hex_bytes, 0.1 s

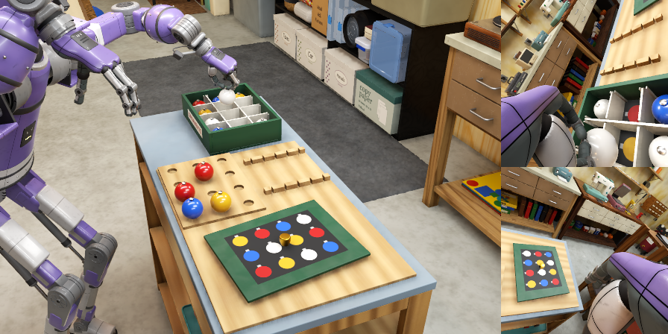R -278 417 905, 0 100 0, 96 0 -29, 96, tips 15 -12 123, 21 106 124, 4 106 125, -13 107 122. L -88 682 1550, 13 97 20, -91 4 40, 0, tips 18 -35 106, 19 -56 108, 7 -44 63, -10 -43 56. Base. Camera 825, -1 53 85, 100 2 0

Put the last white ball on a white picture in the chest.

80080080080080080000080080080080080080080080080080080080077B85F849800800800FFF800800800800800800800800800800800800800800800
